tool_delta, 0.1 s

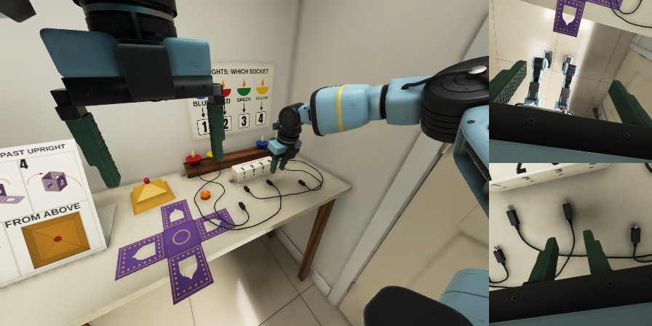R 125 328 524, -11 98 17, 86 1 51, 34. L -91 99 175, 0 100 0, 88 0 48, 110. Base. Camera 1203, 0 50 86, 100 0 0

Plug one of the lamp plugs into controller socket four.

R515498541500504500501 L500500500
